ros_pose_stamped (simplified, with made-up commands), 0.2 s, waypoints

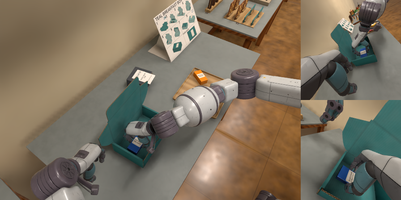R 720 244 61, 0 -1 -100, 98 22 0, 47, tips 21 24 153, 30 91 154, 6 91 154. L 711 460 175, 0 0 -100, -54 84 0, 49, tips 21 -24 153, 30 -93 155, 6 -93 155. Base. Camera 375 533 942, 42 -45 -79, -73 -68 1
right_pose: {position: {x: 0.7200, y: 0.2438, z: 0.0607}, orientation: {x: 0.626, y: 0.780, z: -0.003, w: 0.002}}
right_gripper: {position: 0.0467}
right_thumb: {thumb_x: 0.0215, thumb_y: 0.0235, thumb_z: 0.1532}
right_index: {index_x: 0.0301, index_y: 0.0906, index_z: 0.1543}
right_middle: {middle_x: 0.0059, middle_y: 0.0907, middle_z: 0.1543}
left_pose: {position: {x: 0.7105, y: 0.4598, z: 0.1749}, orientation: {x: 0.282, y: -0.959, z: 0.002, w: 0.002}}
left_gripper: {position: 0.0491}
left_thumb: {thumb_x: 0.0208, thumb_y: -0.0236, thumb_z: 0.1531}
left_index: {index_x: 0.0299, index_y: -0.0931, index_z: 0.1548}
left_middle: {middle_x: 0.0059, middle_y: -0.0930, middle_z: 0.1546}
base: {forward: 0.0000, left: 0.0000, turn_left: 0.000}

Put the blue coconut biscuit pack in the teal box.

right_pose: {position: {x: 0.7191, y: 0.2443, z: 0.0347}, orientation: {x: 0.626, y: 0.780, z: 0.001, w: 0.001}}
right_gripper: {position: 0.0321}
right_thumb: {thumb_x: 0.0224, thumb_y: 0.0311, thumb_z: 0.1524}
right_index: {index_x: 0.0300, index_y: 0.0854, index_z: 0.1534}
right_middle: {middle_x: 0.0060, middle_y: 0.0873, middle_z: 0.1534}
left_pose: {position: {x: 0.7105, y: 0.4599, z: 0.1754}, orientation: {x: 0.282, y: -0.959, z: 0.002, w: 0.002}}
left_gripper: {position: 0.0494}
left_thumb: {thumb_x: 0.0210, thumb_y: -0.0236, thumb_z: 0.1531}
left_index: {index_x: 0.0299, index_y: -0.0939, index_z: 0.1548}
left_middle: {middle_x: 0.0059, middle_y: -0.0931, middle_z: 0.1545}
